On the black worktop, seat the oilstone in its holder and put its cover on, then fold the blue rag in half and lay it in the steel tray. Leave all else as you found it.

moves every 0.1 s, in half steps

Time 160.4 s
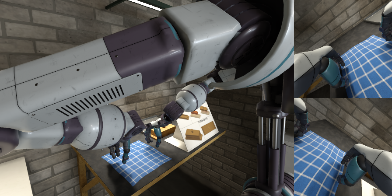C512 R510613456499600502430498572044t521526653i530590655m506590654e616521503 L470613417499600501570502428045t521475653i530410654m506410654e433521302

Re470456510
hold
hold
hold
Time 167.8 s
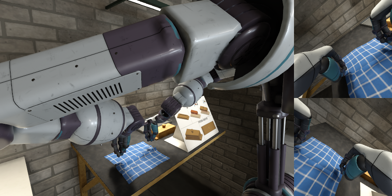C512 R506606454499600501430498572000t522553649i531571655m506560653e609513505 L471607418499600501564502424000t522444648i532431655m505442652e432519300

R502512499t498478503i500513501m498521503 L501514502t498524504i502485502m498478505
R505522496t499478501i500517500m500522501 L503522500500504500500t499524502i499480501m500476501
R506526498t500483501i500514500m501515499 L503524500500506500500t500518501m501481500
R504528499m501512499 L503528500500506500500t501510500i498491499m502488499
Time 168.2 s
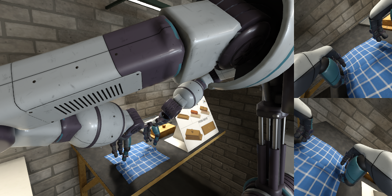C512 R507610454499600501430498572037t521528652i531588655m505583655e609515504 L471611418499600501562502422038t520472652i532412656m503415656e433520300

R504528499t500497501i499502500e499514496 L503530500500506500500t501503500i499497499
R505528496e499512496 L503530500500506500500i499500499m501498499
R505526496t500501500e499514496 L502526499500506500500
R502524499e502514496 L500522500t500499501
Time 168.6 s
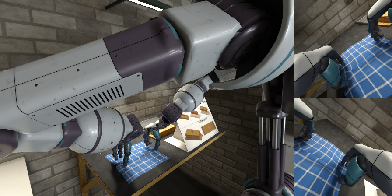C512 R508616453499600501430498572045t521525653i530590655m505590655e609518503 L472617418498600501559502419045t521475652i531410655m505410655e433522301

R503522500i500499499e500512497 L503522500
R501520502t501501500 L501520502t501498501i499501500m501500500
R502520499 L502522499
R500520497 L500518500
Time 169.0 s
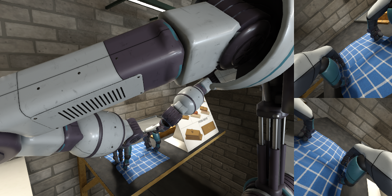C512 R508620454499600501430498572043t521526653i530589654m505590655e609521502 L472621418498600501558502419043t521473653i530411655m506410655e434524302

R500518500 L500518500
R500518500 L500516500
R501516502m501500500 L499520498
hold
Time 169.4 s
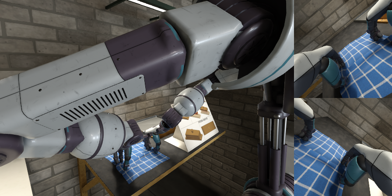C512 R508622453499600501430498572043t521527653i530589654m505590654e609522502 L472622418499600501558502419042t520473653i529410655m506410655e434525302

Rt500503500i500497500m501498500 L497520500t501501500i500500499
Rt501507499i500494499m500496499
Rt501512499i500492499m500495499 Lt502501500i501501499
R501516502t501511498 L497520500i501501500m500501500
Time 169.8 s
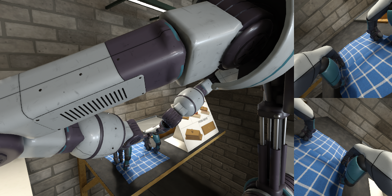C512 R508622453499600501430499572041t521527653i530589654m506587654e609522502 L472622418499600501558501419043t520473653i530410654m506410654e434525302

R500516503t501512498i500491498 Lt502497500i500502500m500502500
Rt503524494i500484496m500494498 Lt502485498i500510499m500506499
R500518503t504534489i499476493m500489497 Lt504471493i500519496m500510497
Rt505534489i499480494m500489497 Lt505462488i500525493m500513496
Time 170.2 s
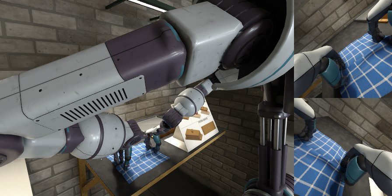C512 R509622452499600500430500572015t521542650i530574651m506580652e609523502 L473622418500600500558501419032t520469652i530418653m506415653e434525302

Rt504526491i500487496m500491498 Lt506463488i500519494m500511497
Rt503518494i500489497m500493500 Lt504475491i500512496m500509498
Rt503519493i500488497m501494500 Lt502483494i499510497m500506500
Rt503521492i500486496m501494500 Lt502482493i499512496m500506499
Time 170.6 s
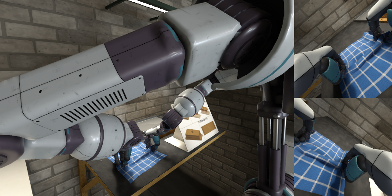C512 R508623453499600501430498572000t522552648i530570651m506572651e609523502 L472623418499600502558502419000t523447647i530429650m506427650e434526302

Rt503522490i500484494m500493498 Lt502481492i499515496m500506499
Rt503524490i499483494m500493498 Lt503480492i500517495m501506499
Ri499482493m500493497 Lt503479491m501506499
Rt503525489m500493498 Lt503477490i500518494m500506499
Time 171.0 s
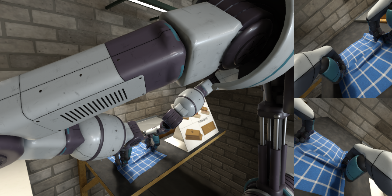C512 R508622453498600501430498572000t522551649i530569652m506569651e609523502 L472623419498600502558503419000t523447648i530430652m507431651e434526302

Rt504526489i500481493m500493498 Lt503476489m500507498
Ri499481492 Li499519493
Rt504527488i498481492m501493497 Lt503474488i498519492m500507497
Rt504528487i498480492m501492497 Li498520492
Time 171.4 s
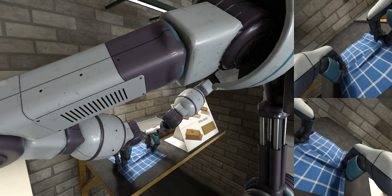C512 R508622453498600501430498572000t521552650i529568652m506567652e609523502 L472623419498600502558503419000t523447649i531430652m506433651e434525302

hold
Rt505529487 Lt503473488m501506498
Ri499479490m501492496 Lt503472487m501506498
Rt505530486i499479491 Li497521491m501507498
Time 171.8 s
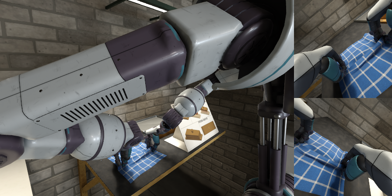C512 R508622453498600502430498572000t522551650i533567653m506567652e609523502 L472623419498600502558503419000t524447650i531430653m506434651e434525302

Rt504530486
Rm500491496 Lt503472486m500507497
Rt504530486i493482492 Lt505471486i503523490
Rt504531486
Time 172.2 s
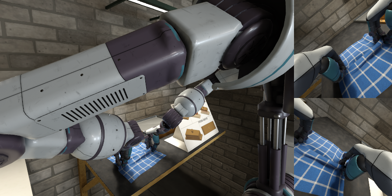C512 R508622454498600502431497572000t522552651i536564653m506565652e609523502 L472623419498600502558503419000t523446650i534432653m506435651e434526302

Lm501507497
Rt504532485i493482491m501491496 Lt503471486i492516493m501508497
Li490514494
Ri493481491
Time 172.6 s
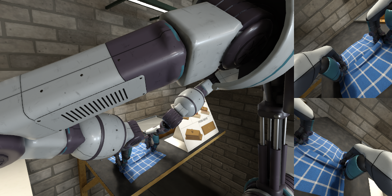C512 R508622453498600502430498572000t522552651i535565653m507566653e609523502 L473623419498600502558503419000t521443649i532434653m505434652e434526302

Li495520490
Ri495479490m500490495 Li498522490m501510496
Ri502477489
Lt504473486i494519490
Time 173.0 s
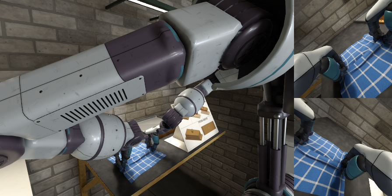C512 R508622453498600501430497572000t519552651i530566654m506567653e609523502 L473623419498600502558503419000t521442649i531434654m505434653e434526302

Rt506532484 Li497522489m502511495
hold
Li493519491m501511495
hold
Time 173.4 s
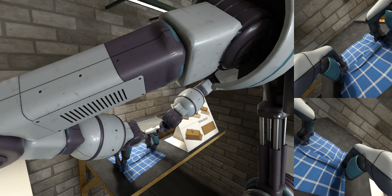C512 R507622453498600501430497571000t519552651i528566653m506567653e609523502 L472623419498600502558503419000t522441649i535436653m506434653e434526302

hold
R504508505e497496500 L496510495
R504500505e497490502 L498500494t504474487
R501484504e498484504 L498484497
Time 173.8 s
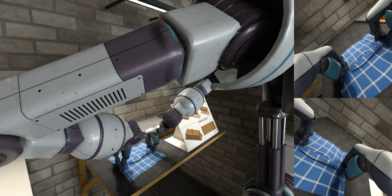C512 R508622453498600501430498572000t518552651i528566654m506567653e609522502 L472622419498600502558502419000t522439649i536437653m505435653e434525302

R501466502e500478507 L499470498499500498500
R499448498e500468510 L503450500m501510495
R498442494e499466508 L506442501
R498448497e498470507 L506448501t505481490
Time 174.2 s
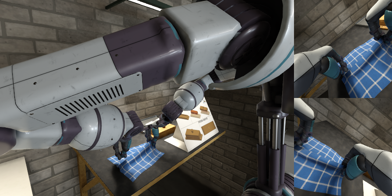C512 R507610453498600502430498572000t518552651i528566654m506567653e609516504 L472611419499600502558502419000t521433646i535440652m505438652e433521300

R498464497e499478506 L501464502
R500488497e500492503 L502486499
R499496498e498496501 Li494515492
Lm502508496
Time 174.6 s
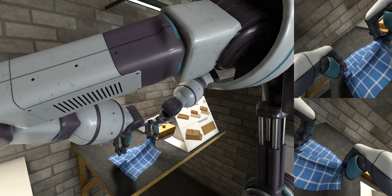C512 R507607453499600501430498572000t518552651i528566654m506567653e609513504 L473607419499600502558502419000t520432646i531439652m505437652e432518300

Lt504488493i496513494m501506497
Lt504495496i500511496m501505498
Lt502501499i500506498m501503499
R500500500 Lt500505500i498502500m500500501
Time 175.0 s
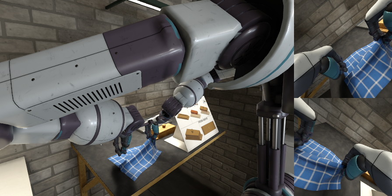C512 R507607453499600501430498572000t518552651i528566654m506567653e609513504 L473607419499600502558502419000t520433646i533440652m505438652e432519300

L501510502t499517504i500492503m499490503
L504518502t498534505i500475505m498480503
L506526501t498540505i501470505m499473504
L506528501t498540506i502469506m500478503
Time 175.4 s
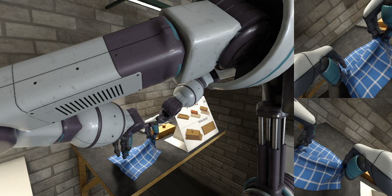C512 R507606453499600501430498572000t518552651i528566654m506567653e609513505 L473611420499600502558502419029t518465650i533416657m503416656e433520301

L506530501t500518501i500488500m501489500
L506528501t501505501i499497499m501496499
L506528501i498500498m501498499
L503526500t502499502i498500499
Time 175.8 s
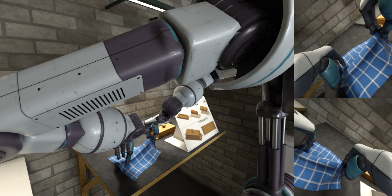C512 R507606453499600501430498572000t518552651i528566654m506567653e609513505 L475617420499600502558502419045t518475651i532409657m505410655e434524302

L502524499i499501499
L500520500i499501499
L500520500
L500520500t501500500m501500500
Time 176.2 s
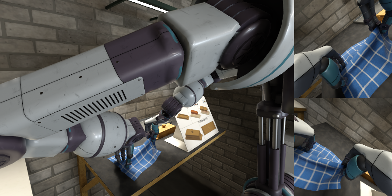C512 R507606453499600501430498572000t518552651i528566654m506567653e609513505 L474621420499600501558502419044t520474653i531410655m505410655e434526303

L502520499
L502518499t501499501i499500500m501501500
L502516499t501499501i499500500
L502520499i499500499
